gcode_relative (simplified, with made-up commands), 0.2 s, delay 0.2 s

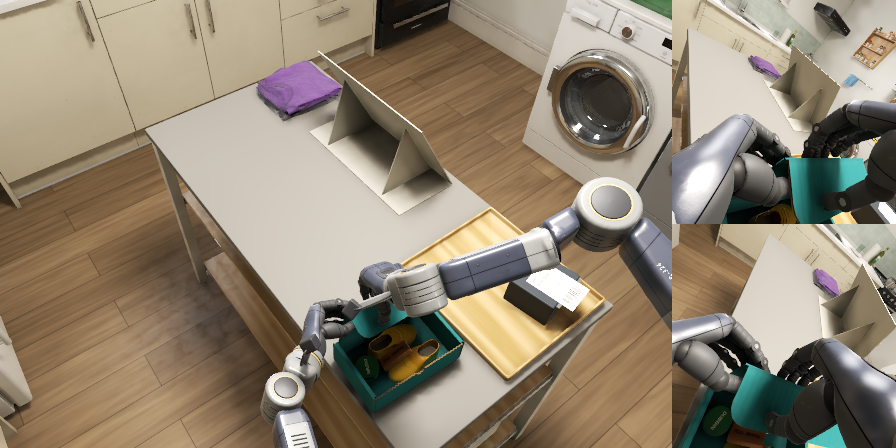R 582 36 201, 0 0 -100, 97 -26 0, 41, tips 15 17 124, 21 73 125, 4 75 125, -13 77 122, -27 79 109. L 604 63 176, -14 -94 -31, -99 15 -1, 7, tips 14 -33 125, 21 -54 125, 4 -56 126, -13 -57 122, -28 -57 110. Base. Camera 162 429 1111, 53 -38 -76, -59 -81 0

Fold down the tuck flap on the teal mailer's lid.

T1 G91 G1 X0.0 Y0.0 Z0.0 A0.0 B0.0 C0.0 S40.1
T1 M100 (thumb) -0.7 -1.0 0.0
T2 G91 G1 X-1.6 Y6.6 Z1.0 A0.0 B0.0 C0.0 S26.9
T2 M100 (thumb) 0.6 9.9 0.0
T2 M100 (index) 0.1 -12.5 0.5
T2 M100 (middle) 0.0 -7.8 0.1
T2 M100 (ring) -0.1 -12.6 -0.3
T2 M100 (little) 0.4 -14.7 -0.9
